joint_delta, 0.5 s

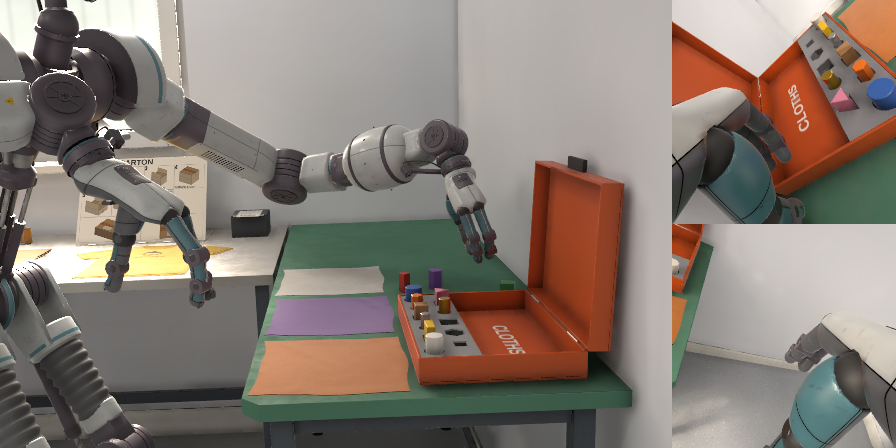R joints 86 81 -68 141 50 -71 64, 538 -297 223, 0 0 -100, 100 1 0, 119, tips 21 -14 152, 30 130 154, 6 130 155. L joints 57 52 -22 89 76 -69 -51, 778 429 126, 21 11 -97, -53 85 -2, 44, tips 22 -25 153, 30 -90 155, 6 -90 154. Torso joints 468. Camera 1138 -1027 461, -41 89 -18, 91 42 -4

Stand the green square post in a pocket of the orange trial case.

R500501500500500501500500t500500500 L596459478309598394178501t500500500i500500500m500501500
